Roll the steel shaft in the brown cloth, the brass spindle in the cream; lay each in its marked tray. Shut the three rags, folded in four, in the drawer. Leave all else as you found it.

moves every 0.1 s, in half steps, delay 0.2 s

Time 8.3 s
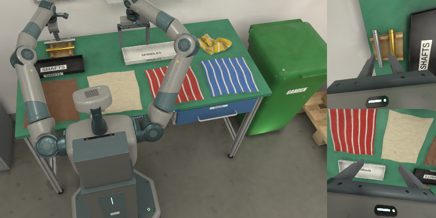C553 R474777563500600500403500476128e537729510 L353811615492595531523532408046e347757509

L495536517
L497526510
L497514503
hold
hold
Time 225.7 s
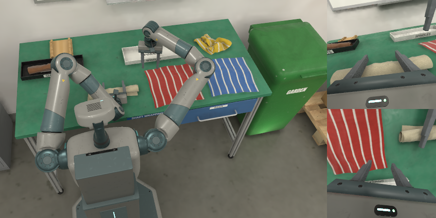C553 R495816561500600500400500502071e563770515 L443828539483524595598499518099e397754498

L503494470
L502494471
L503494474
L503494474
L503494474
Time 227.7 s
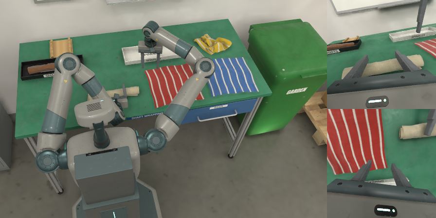C553 R496816561500600500400500502071e563770515 L445823529483524596598500518099e403748493

R498498493500510500500 L484460520489504509500
R496498491500516500500 L478466527483506514494
R495498488500524500500 L470472531478510519500
R495498488500528500500 L465476535472512523495e400470473
R496498486500532500500 L460478538467514528500e396472470
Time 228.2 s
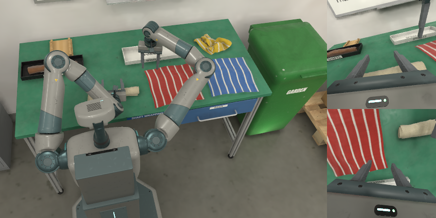C553 R495816561500600500400500508071e563770515 L443816534483530594599506516089e393742489

R496496484500534500503 L457480540464516529494e399476468
R496496484500536500500 L457478540464516529500
R498498485500536500500 L457480540464516529495
R496498484500536500500 L456480537464516529500
R494498484500534500500 L456480535462516529495
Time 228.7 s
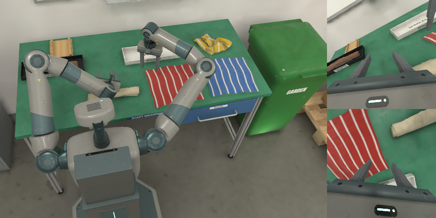C553 R495816558500600500405500532074e564769514 L434811542484549586596529501073e371736482

R489498482500534500500 L454482528464520525500
R483498478500532500500 L453484519464522523496
R476500474500530500500e492486498 L448488508465526519500
R471500471500530500500 L444492498466530515496
R466500467500528500500 L443494489468532511500
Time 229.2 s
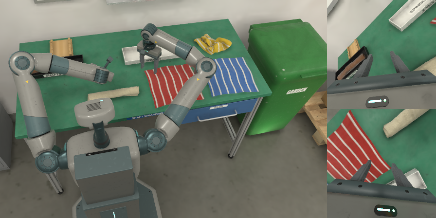C553 R493816556500600500414500550074e564768513 L426809548484564575589542483064e361736479

R463500464500528500500 L442494483466534509496e408524473
R459502463500528500500 L442496479466536509500
R459502463500528500503 L440496476466536509496
R459502463500526500500 L440496476466536509500
R459500463500526500500 L438496476466536509496
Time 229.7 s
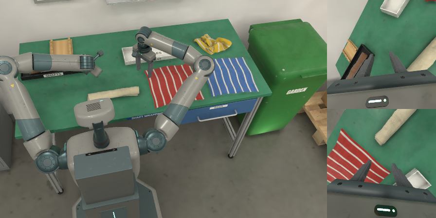C553 R487817549500600500425500566074e562764513 L415808546494579561579541455052e344739474

R459500463500526500500 L438496476466536509500
R459500463500528500500e477476501 L439496474466536509496
R459502463499528502500 L439496474466534509500
R459502463499528502500 L439496474466534509496
R459502463499526502500 L438494476466534509500
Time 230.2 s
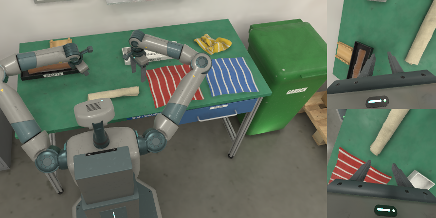C553 R479817543501600501438500579077e558761513 L403807542501591542563532429044e330746471

R459502463500526500503 L436494475466536509496
R459502463500526500500 L435494475464536508500e486522506
R459502463500528500500 L436492475466536509497
R455504462500528500500 L439492474469532507500
R449506460500526500500e457472504 L443492473471530508500
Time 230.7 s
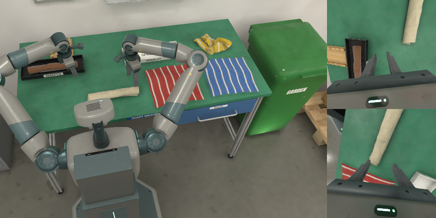C553 R471818536500600500454500589080e553756514 L391807537503598519542516411033e324752471

R436512456500526500500e444468506 L451494475477524506500
R424516453500524500500e432468511 L461494476482518505500
R418520453499524502500e425470513 L473496478
R417522455499520502500 L481498480
R432518463499516502500
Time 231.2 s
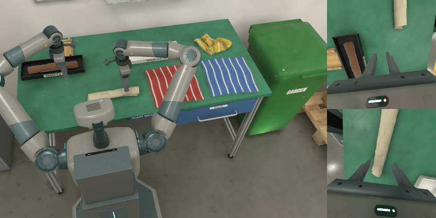C553 R459820528501600500470500595080e544751514 L381806533501600502525501403033e323754471

R450514471 L493498490
R470508483500506500500 L498498493
hold
R495500494 L501498496
hold
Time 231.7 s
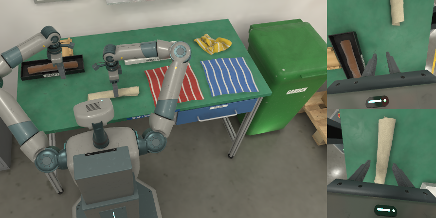C553 R448823522501600500479500598080e532746516 L379806531501600500524500403033e321755470

hold
hold
hold
hold
R502498499 L502498499
R504498499
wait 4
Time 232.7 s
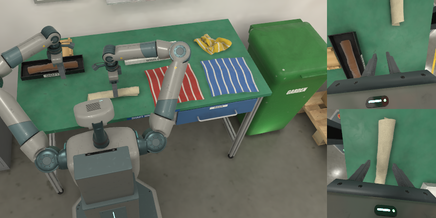C553 R448823522501600500479500598080e532746516 L379806530501600500524500403033e321755470

R500502500
R500508500
R500518500
R500526500500498500500
R499534502
R499538502
R499538502499498502500
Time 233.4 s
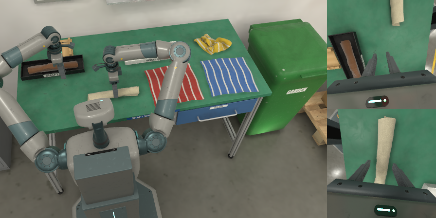C553 R448826522501600500479500598080e532747517 L380806530501600500524500403033e321755470

R499536502
R501528502e497512510
R500522500
hold
hold
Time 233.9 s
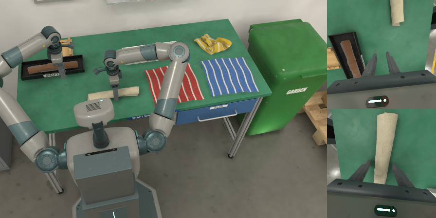C553 R448833523500600500478500598080e531751520 L380806530501600500524500403033e321755470

hold
hold
R501498498502500501491
hold
hold
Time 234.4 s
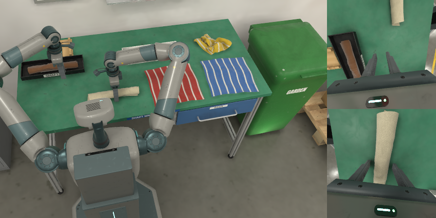C553 R448835523500600500478500598079e531751520 L380806530501600500524500403033e321754470

hold
hold
R501500498500500500492
hold
hold
hold
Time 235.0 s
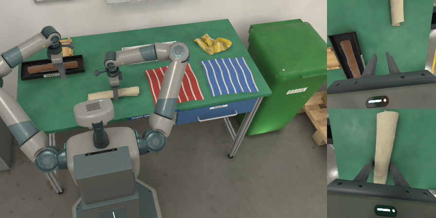C553 R448835523500600501478499598063e531751520 L379806530501600500524500403033e321754470

R501498498500500500493
hold
hold
hold
R500498500500500500491
hold
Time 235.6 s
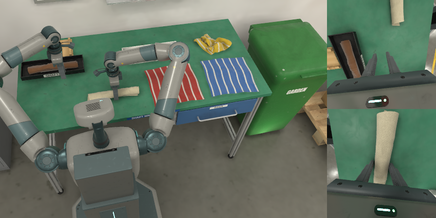C553 R448835523500600500478500598056e531751520 L380806530501600500524500403033e321754470

hold
R501500498
R501500498500500500492
hold
hold
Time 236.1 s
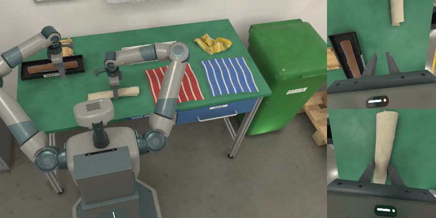C553 R448835523500600500478500598039e531751520 L380806530501600500524500403033e321754470

hold
R501498498500500500492
hold
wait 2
R501500496500500500490
R501500496500500500490
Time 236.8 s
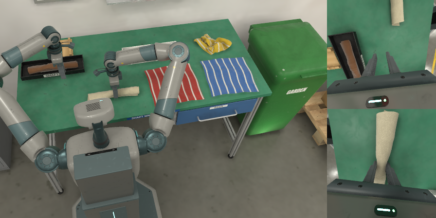C553 R448835524500600500478500597032e531751520 L380806530501600500524500403033e321754470

hold
R502498499
R502498499500500500490
R501498498500500500490
R501498498500500500490
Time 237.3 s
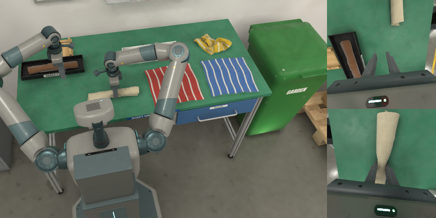C553 R448835523500600500478500597026e531751520 L379806530501600500524500403033e321754470

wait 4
R501496498
R501490498
R502482501
R501474502
R503462505
R504456507
R509452517
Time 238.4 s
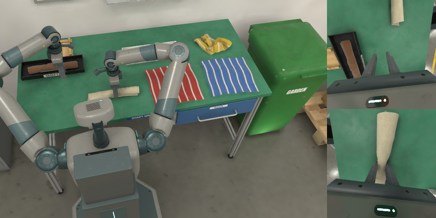C553 R448833524500600500478500597026e531751520 L380806531501600500524500403033e321754470

R519446528
R529448544500498500500
R539448557e528504491
R547452568e531508493
R551454575501498498500e529510494
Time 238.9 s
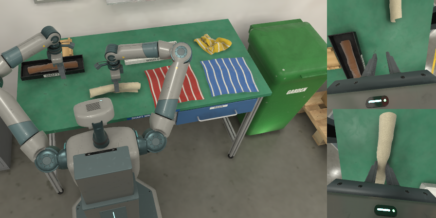C553 R450825528500600500478500597026e534750518 L379806530501600500524500403033e321754470

R554460580e525514499
R553464582502498499500e522518502
R554474585e521520506
R556480585e519522508
R556486587e514522510
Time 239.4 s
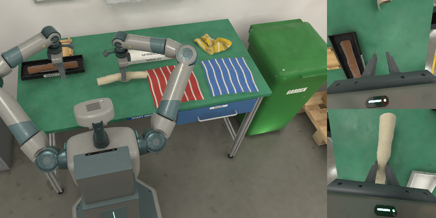C553 R459818543500600500476500597026e541752517 L380806530501600500524500403033e321755470

R556490587e509522511
R555492589e505522512
R555494589e500522515
R555494589e495522515
R555494589e491522516 L501498498
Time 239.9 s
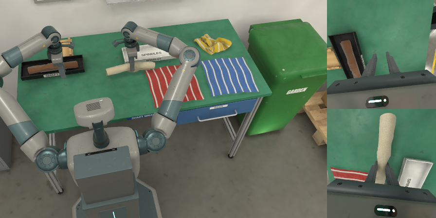C553 R470816560500600500476500597026e544756518 L380806531501600500524500403033e321754470

R554494587e486520519
R554494587e482520520
R554492587e477518522
R553494589e470520525
R554494587e465520525
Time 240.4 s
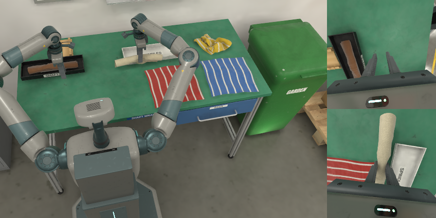C553 R481816578500600500476500597026e544760521 L380806531501600500524500403033e321755470

R554496585e461520526
R550498579e457520527
R543502573e454520528
R538508563e456524529
R532512555e457524527
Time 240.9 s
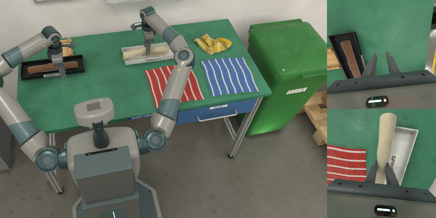C553 R491816595499600500476500597026e539764525 L380806531500600500524500403033e321755470

R526514545e460524524
R520512537e463522520
R515508527e468518518
R509504517e473514515
R505498510e478508510
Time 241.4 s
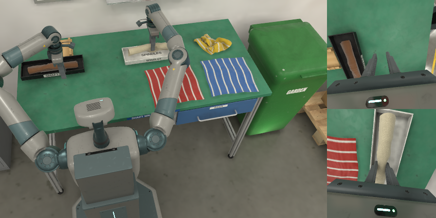C553 R498819607500600500476500597026e532768530 L380806531500600500524500403033e321755470

Re483506508
hold
hold
R499494496
hold
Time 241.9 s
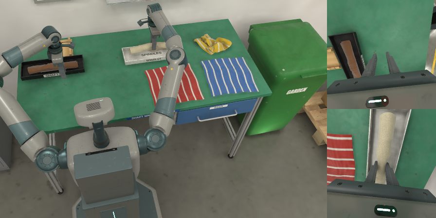C553 R499821609500600501476500597026e530770531 L380806531500600500524500403033e321754470

hold
hold
hold
R500496494
R500500494
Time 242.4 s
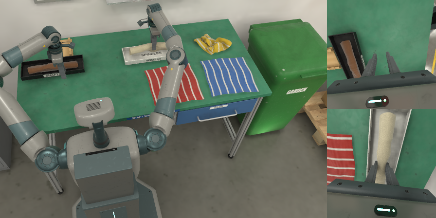C553 R499821609500600500476500597026e530770531 L380806531500600500524500403033e321754470

R501508490
R501514488
R502520486
R501522488
R500520492
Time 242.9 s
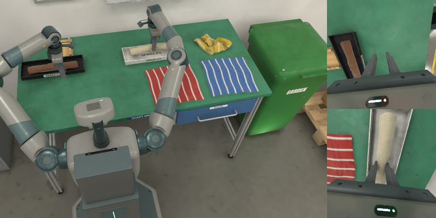C553 R499822609500600501476499597026e532770531 L380806531501600500524500403033e321754470

R498516499
R497514503
R496512507
R495512509
R497512512
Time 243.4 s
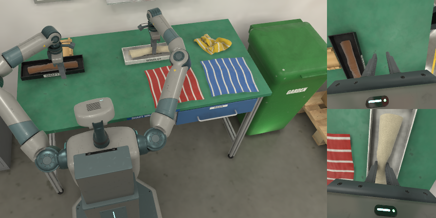C553 R499828608500600500476500597026e535773531 L380806531501600500524500403033e321754470

R497512512
R497510512
R496506507
R496502505
hold
